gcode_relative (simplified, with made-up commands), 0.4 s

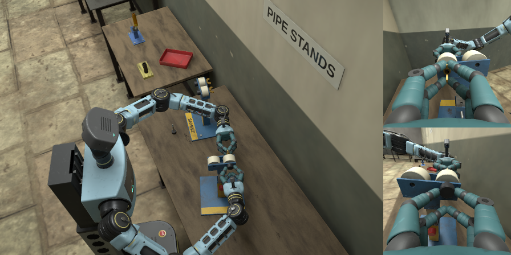R 542 -4 1041, 8 98 -17, 99 -7 8, 22, tips 19 -19 130, 19 19 131, -19 5 126, -19 -6 126. L 547 90 1059, -6 -100 0, -99 6 -9, 0, tips 19 6 130, 19 -7 130, -19 -7 130, -19 7 131. Base. Camera 375 -831 2375, 2 64 -77, 99 -13 -8

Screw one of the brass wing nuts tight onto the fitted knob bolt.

T1 G91 G1 X-0.4 Y3.9 Z0.0 A-0.2 B0.0 C0.0 S6.5
T1 M100 (thumb) 0.0 6.3 -3.4
T1 M100 (index) 0.0 -7.5 -7.3
T1 M100 (middle) 0.0 -6.0 -3.4
T1 M100 (ring) 0.0 5.9 -4.3
T2 G91 G1 X-0.3 Y-2.4 Z0.1
